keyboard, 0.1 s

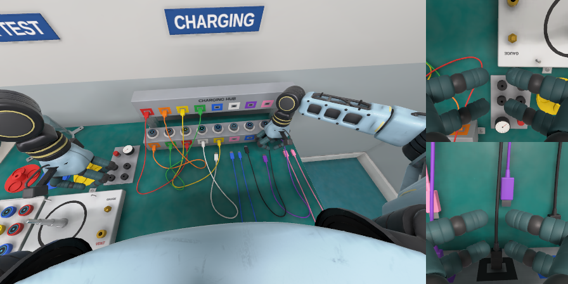R 232 513 300, -3 98 -20, -99 -5 -10, 14, tips 19 -15 109, 19 15 109, -19 15 109, -19 -15 109. L -322 387 115, 2 98 -20, -100 0 -10, 14, tips 19 15 109, 19 -15 109, -19 -15 109, -19 15 109. Base. Head -6 57. Camera 1332, 0 84 54, 100 0 0

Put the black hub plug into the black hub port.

R> a8 r7 s10 L> x1
